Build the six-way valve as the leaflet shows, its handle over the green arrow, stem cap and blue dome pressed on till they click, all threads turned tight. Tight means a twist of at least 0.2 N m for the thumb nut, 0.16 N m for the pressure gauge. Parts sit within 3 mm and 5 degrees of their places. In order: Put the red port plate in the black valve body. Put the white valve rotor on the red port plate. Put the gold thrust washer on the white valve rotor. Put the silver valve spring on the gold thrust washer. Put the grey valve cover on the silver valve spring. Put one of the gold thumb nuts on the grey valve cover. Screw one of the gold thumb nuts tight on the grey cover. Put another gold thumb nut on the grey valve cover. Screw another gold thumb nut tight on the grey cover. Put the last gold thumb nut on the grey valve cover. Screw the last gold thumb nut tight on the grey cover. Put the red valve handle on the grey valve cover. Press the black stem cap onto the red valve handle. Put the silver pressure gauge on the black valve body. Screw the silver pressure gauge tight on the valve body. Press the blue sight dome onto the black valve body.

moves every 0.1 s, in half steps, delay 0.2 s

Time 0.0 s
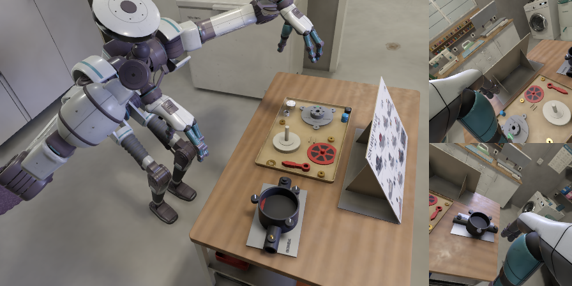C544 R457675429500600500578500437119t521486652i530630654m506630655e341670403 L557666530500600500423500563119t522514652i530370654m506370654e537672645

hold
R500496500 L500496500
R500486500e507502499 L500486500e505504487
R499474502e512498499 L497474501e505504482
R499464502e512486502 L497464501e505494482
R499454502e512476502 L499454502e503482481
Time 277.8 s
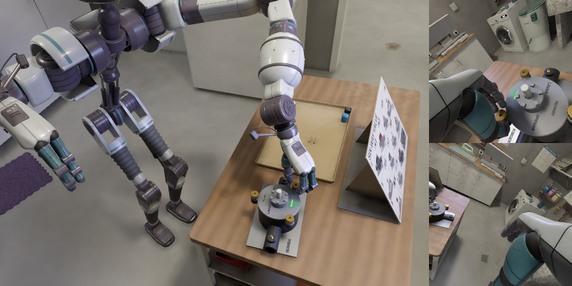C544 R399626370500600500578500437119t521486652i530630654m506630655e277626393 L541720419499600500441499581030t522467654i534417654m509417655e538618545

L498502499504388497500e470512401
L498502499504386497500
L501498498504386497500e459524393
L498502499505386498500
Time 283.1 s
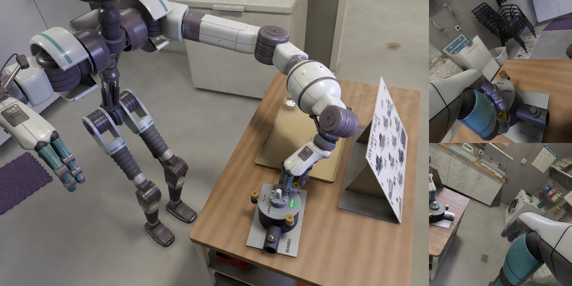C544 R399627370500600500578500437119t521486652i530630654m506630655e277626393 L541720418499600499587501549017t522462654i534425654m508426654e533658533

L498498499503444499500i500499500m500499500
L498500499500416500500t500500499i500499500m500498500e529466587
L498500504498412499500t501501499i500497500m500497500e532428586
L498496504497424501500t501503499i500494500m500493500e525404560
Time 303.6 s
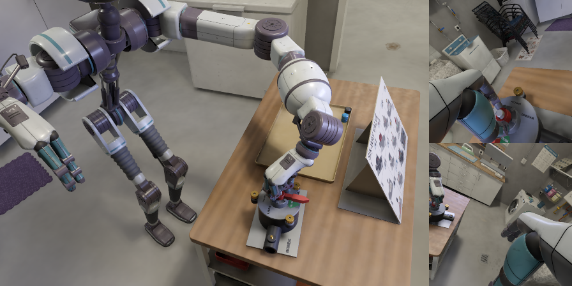C544 R399627370500600500578500437119t521486652i530630654m506630655e277626393 L527713406500600501587499549015t522466653i523417655m508445579e532646523

L500496500t500508500i499493500m500501507
L500484500t500506500i499495500m500502509
L502472501t500502500i500498500m500501509
L507460508500496500500m500500507
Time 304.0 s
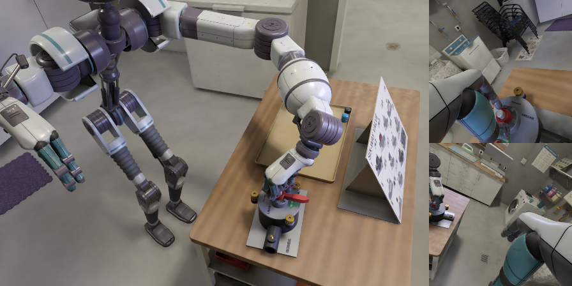C544 R399627370500600500578500437119t521486652i530630654m506630655e277626393 L527713406500600501587499549022t521471653i522413655m508445581e532646523

L513456518500488500500m500500503e515472528
L524464535500478500500m500500503e522474557
L536482553499468502500m500499502e528482580
L549504571499458502500m500499502e532492607
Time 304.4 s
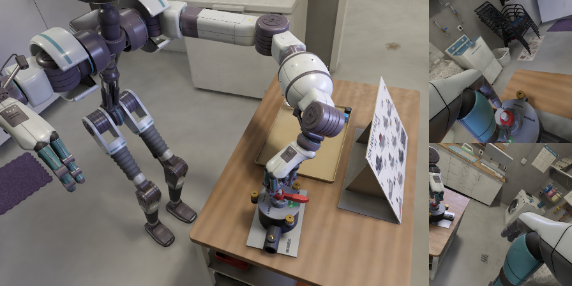C544 R399627370500600500578500437119t521486652i530630654m506630655e277626393 L527707407500600501586499550025t521473653i522410655m509446590e533642526

L558514582499450502500e529494621
L562520589500446500500e523494629
L564518590500444500500e516488630
L562524593499444502500e509488625
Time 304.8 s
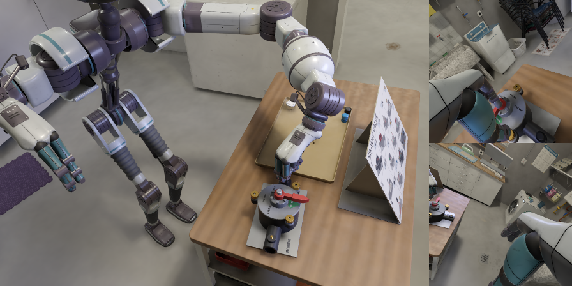C544 R399627370500600500578500437119t521486652i530630654m506630655e277626393 L537705421500600501568499574025t521473653i522410655m509446593e539640546

L565524592499442502500e502486621
L565520591500442500500e496482611
L563522591500444500500e492482606
L563522591500444500500e487484602
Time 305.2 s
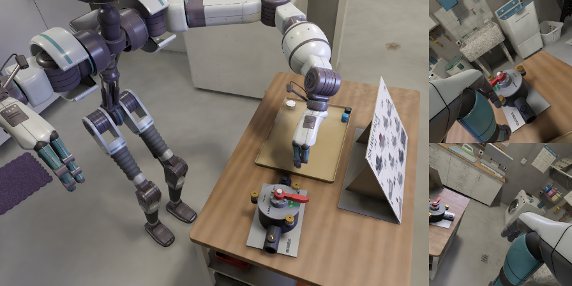C544 R399627370500600500578500437119t521486652i530630654m506630655e277626393 L548709437499600501538499592025t521473653i522410655m509446593e541637572

L563522591500444500500e485486594
L563520591500444500500e482486586
L563524591501444498500e481492580
L565520591501442498500e479496575
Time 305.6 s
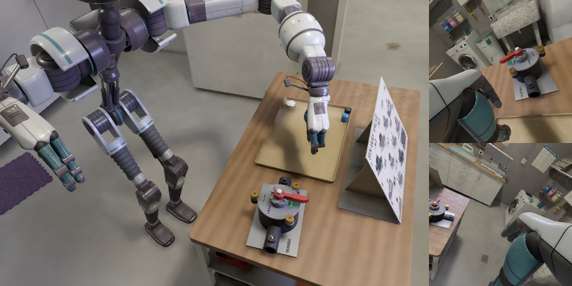C544 R399626370500600500578500437119t521486652i530630654m506630655e277626393 L563714459499600500493500600025t521473653i522410655m509446593e538633592

L565522591501442498500e479502566
L565522591501444498500e479506561
L565524592501444498500e480508551
L563522591503442499500
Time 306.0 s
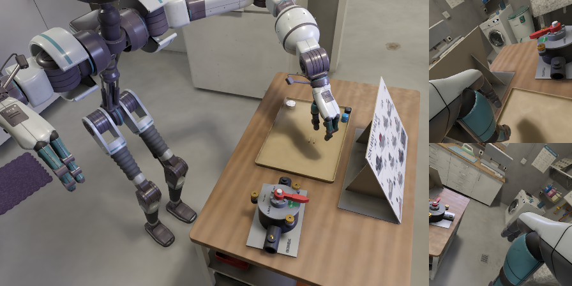C544 R399627370500600500578500437119t521486652i530630654m506630655e277627393 L575718478499600500454500589025t521473653i522410655m509446593e534633607

L565518591501442498500
L563526591503442499500
L565524591503442499500e487508529
L566522589503442499500e492502516
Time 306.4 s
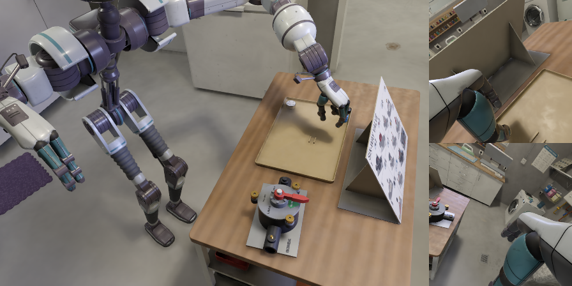C544 R399627370500600500578500437119t521486652i530630654m506630655e277626393 L588723497499600499423500563025t521473653i522410655m509446593e530635617

Re504502497 L565522591503442499500
L565520591503444499500
L563528591503444499500
L561518582501448498500e501502498
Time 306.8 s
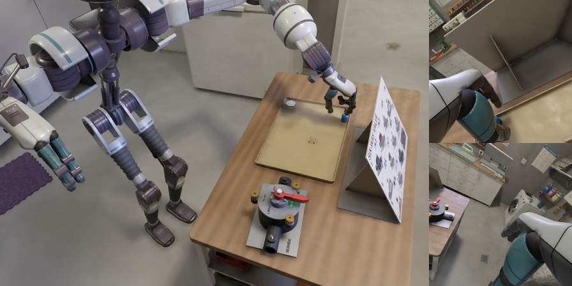C544 R399626370500600500578500437119t521486652i530630654m506630655e277626393 L601727515499600499404499527025t521473653i522410655m509446593e527636622

L551518572503454499500
L538512552503466499500
L525510534503478499500
L514504516503488499500
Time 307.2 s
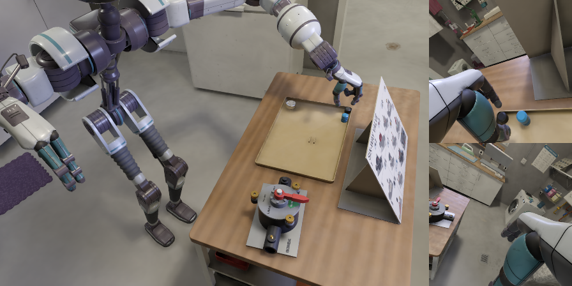C544 R399627370500600500578500437119t521486652i530630654m506630655e277627393 L613731533499600498400499491025t521473653i522410655m509446593e527638623

L503502506
hold
hold
L497512494
